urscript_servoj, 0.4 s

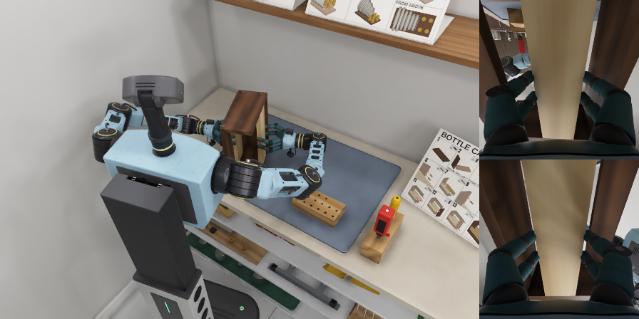R joints 45 32 -48 51 -36 88 -12, 524 -122 165, -12 99 0, -99 -12 3, 62, tips 19 -38 130, 19 41 131, -19 41 131, -19 -38 131. L joints 71 37 -108 78 22 49 -43, 510 -5 163, 8 -100 0, 100 8 -2, 63, tips 19 38 130, 19 -41 131, -19 -41 131, -19 38 131. Torso joints 785. Base. Camera -637 -592 1291, 63 32 -71, 38 -92 -8
servoj([0.7788, 0.5654, -0.8374, 0.8963, -0.6366, 1.5319, -0.2110]) # right
rq_move(112) # right
set_thumb([0.019, -0.038, 0.130]) # right
set_index([0.019, 0.041, 0.131]) # right
set_middle([-0.019, 0.041, 0.131]) # right
set_ring([-0.019, -0.038, 0.131]) # right
servoj([1.2390, 0.6505, -1.8803, 1.3598, 0.3811, 0.8479, -0.7468]) # left
rq_move(112) # left
set_thumb([0.019, 0.038, 0.130]) # left
set_index([0.019, -0.041, 0.131]) # left
set_middle([-0.019, -0.041, 0.131]) # left
set_ring([-0.019, 0.038, 0.131]) # left
set_torso([0.785])
set_base([0.000, 0.000, 0.0000])

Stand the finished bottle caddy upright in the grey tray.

servoj([0.7964, 0.6786, -0.9094, 1.1018, -0.5255, 1.3895, 0.2171]) # right
rq_move(146) # right
set_thumb([0.019, 0.001, 0.116]) # right
set_index([0.019, -0.017, 0.104]) # right
set_middle([-0.019, -0.016, 0.105]) # right
set_ring([-0.019, 0.017, 0.105]) # right
servoj([1.3640, 0.6819, -1.9550, 1.4145, 0.4295, 0.8802, -0.3545]) # left
rq_move(146) # left
set_thumb([0.019, 0.000, 0.119]) # left
set_index([0.018, 0.017, 0.102]) # left
set_middle([-0.020, 0.016, 0.103]) # left
set_ring([-0.020, -0.017, 0.105]) # left
set_base([0.000, 0.000, -0.0001])
